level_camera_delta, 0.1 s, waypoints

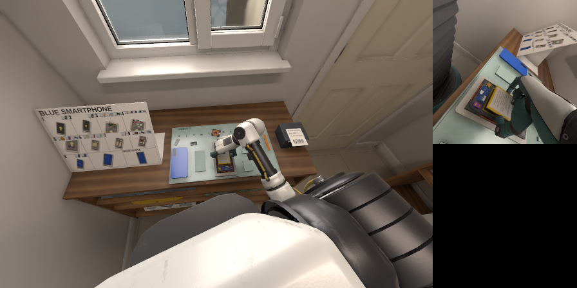R 37 664 345, 0 100 2, -100 0 -7, 36, tips 15 12 112, 15 82 114, 6 44 67, -10 41 60, -21 40 55. Base. Camera 708, 0 85 53, 100 -1 0

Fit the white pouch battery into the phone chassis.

R501503499499498504485t499502500i500497500m500499501r500499501l500499501 B500500500
